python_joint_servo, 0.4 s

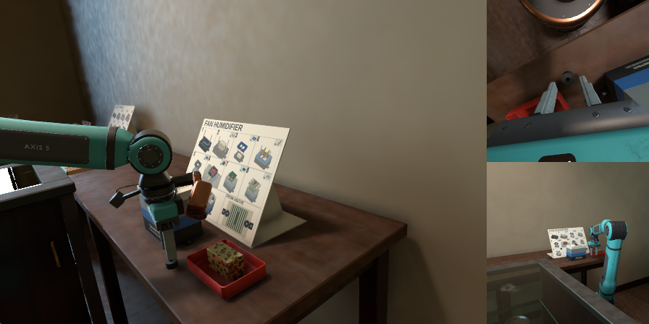R joints 19 -20 124 0 77 -11, 421 -124 46, 0 0 -100, 13 99 0, 44. Camera 250 -765 407, 50 82 -27, 84 -54 -10
arm.servo_j([0.330, -0.353, 2.159, -0.002, 1.338, -0.200])
arm.gripper.move(0.044)

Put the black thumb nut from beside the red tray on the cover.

arm.servo_j([0.331, -0.342, 2.210, -0.002, 1.276, -0.201])
